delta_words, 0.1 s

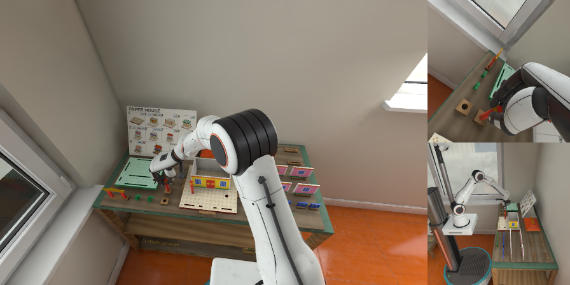R -235 758 507, -3 100 3, -99 -3 10, 5, tips 22 49 176, 33 76 177, 9 76 178, -14 58 85, -30 58 76. Base. Camera 1615, 0 70 72, 100 0 0

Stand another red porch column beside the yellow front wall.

R up 1 close 5t499513496i499496499m499493497r499501496l500501497 B500500500
